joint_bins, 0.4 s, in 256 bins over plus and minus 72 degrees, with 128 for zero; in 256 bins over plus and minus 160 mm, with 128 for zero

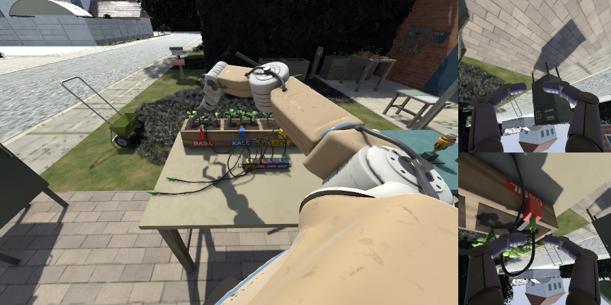R joints 104 33 -120 42 -48 14 31, 658 -453 979, 56 -4 -83, 18 98 8, 26, tips 0 -22 130, 0 21 131. L joints 47 123 -60 123 -36 4 9, 307 566 991, 57 3 -82, 7 99 8, 25, tips 0 21 130, 0 -20 130. Torso joints 484. Base. Head -46 40. Camera 81 -60 1363, 53 -55 -64, -72 -70 0

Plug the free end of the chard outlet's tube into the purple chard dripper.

144 109 118 97 99 167 158 49 128 128 128 128 128 128 128 128 128 128 128 128 128 49 128 128 128 128 128 128 128 128 128 128 128 128
